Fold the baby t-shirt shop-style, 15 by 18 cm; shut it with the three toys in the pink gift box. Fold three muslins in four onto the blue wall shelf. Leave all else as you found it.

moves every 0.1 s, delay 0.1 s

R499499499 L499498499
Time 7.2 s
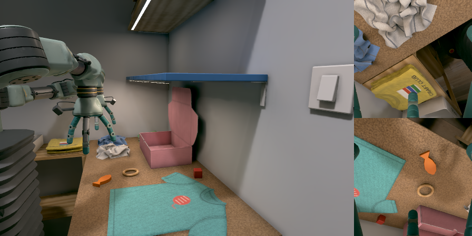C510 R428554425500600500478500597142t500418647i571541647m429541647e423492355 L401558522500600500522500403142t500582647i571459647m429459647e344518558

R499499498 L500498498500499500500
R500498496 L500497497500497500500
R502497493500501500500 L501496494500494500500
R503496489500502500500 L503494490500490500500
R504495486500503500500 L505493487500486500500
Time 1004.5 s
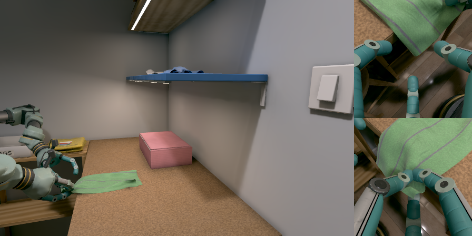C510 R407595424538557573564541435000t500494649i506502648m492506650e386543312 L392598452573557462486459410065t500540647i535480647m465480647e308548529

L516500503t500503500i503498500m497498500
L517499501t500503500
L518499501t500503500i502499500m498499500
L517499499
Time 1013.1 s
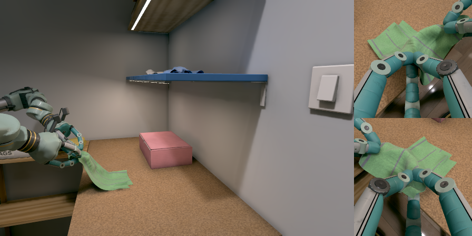C510 R415565425542552574563542435000t500494649i506502648m492506650e383523312 L407565448577553464487458410000t500506648i505497648m491493649e316525522

R507469502504503498500 L508469503498497496500
R507469502504503498500 L508469503498497496500
R507469502504503498500 L507468502498497496500
R506469502503503497500e497487504 L506468502499497496500
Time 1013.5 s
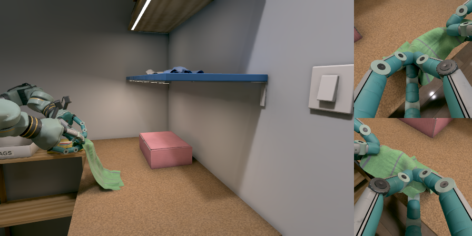C510 R419552426546547575561544435000t500494649i506502648m492506650e381518313 L412552449581548466489456411000t500506648i505497648m491493649e316520520

R505469502503503497500e496486504 L505468502499497496500
R504468502503503498500 L504468502499498496500
R503468501503502498500 L504468501498498496500e499486495
R503467501503502498500 L504468501498498497500e499486495
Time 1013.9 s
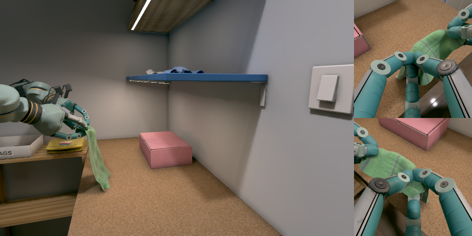C510 R421542427550543575560545434000t500494649i506502648m492506650e380513313 L414541450584544468490455411000t500506648i505497648m491493649e315517519

R503467501503502498500 L503468501499498497500e499486494
R502468501503502498500 L502468501499498497500e499487494
R502468500503502498500 L502468501499498497500e500488494
R501470500502502498500 L501470500499498497500e500489495
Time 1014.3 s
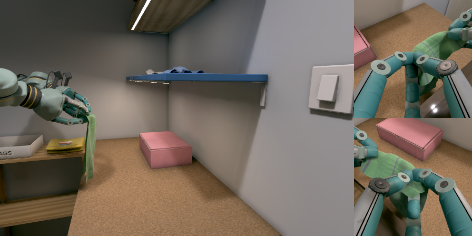C510 R423528428553539575560546434000t500494649i506502648m492506650e377507314 L416528451587539470490454412000t500506648i505497648m491493649e314509517

R501474500502502498500 L500474500
R500481501 L500480500500499498500
R499487500 L500487500
R499493500
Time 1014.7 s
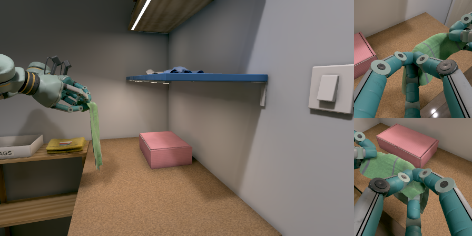C510 R424520428555536575559546434000t500494649i506502648m492506650e376504315 L416520451588537471490453412000t500506648i505497648m491493649e313506516

L499496500
hold
hold
hold
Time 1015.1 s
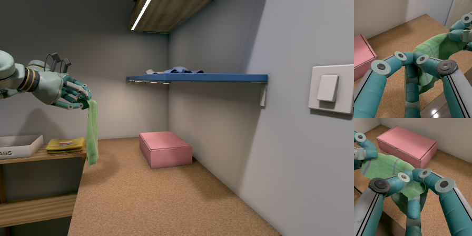C510 R424518428555536575559546434000t500494649i506502648m492506650e376504315 L417518451588537471490454412000t500506648i505497648m491493649e313506516

hold
hold
R499499499
hold
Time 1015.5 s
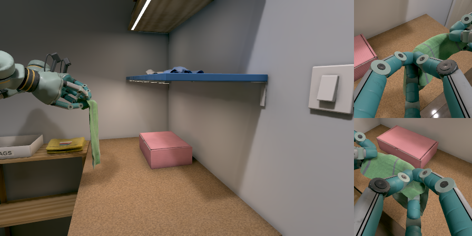C510 R424518428555536575559546434000t500494649i506502648m492506650e376504315 L417518451588537471490454412000t500506648i505497648m491493649e313506516

hold
hold
hold
hold
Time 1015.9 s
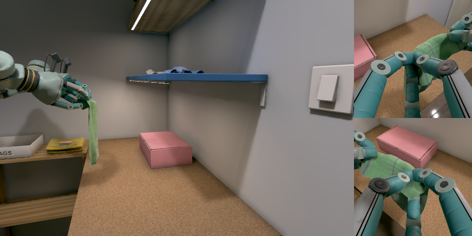C510 R424518428555536575559546434000t500494649i506502648m492506650e376504315 L417518451588537471490454412000t500506648i505497648m491493649e313506516

hold
hold
hold
hold
